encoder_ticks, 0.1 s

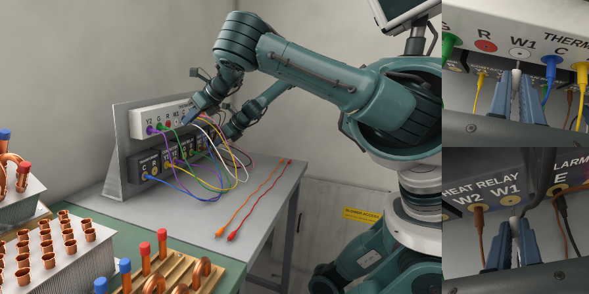R joints 103 27 -124 97 -133 52 -86, 609 -125 934, 70 0 -72, 1 -100 0, 11. L joints 114 22 -113 95 -114 62 -98, 607 68 1064, 71 0 -71, -1 -100 -1, 11. Torso joints 392. Base. Camera 118 815 1253, 42 -86 -30, -89 -45 2
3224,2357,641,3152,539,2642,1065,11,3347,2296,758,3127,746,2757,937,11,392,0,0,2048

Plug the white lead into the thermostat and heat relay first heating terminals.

3223,2356,641,3147,541,2640,1063,0,3345,2293,758,3119,747,2755,933,0,392,0,0,2048
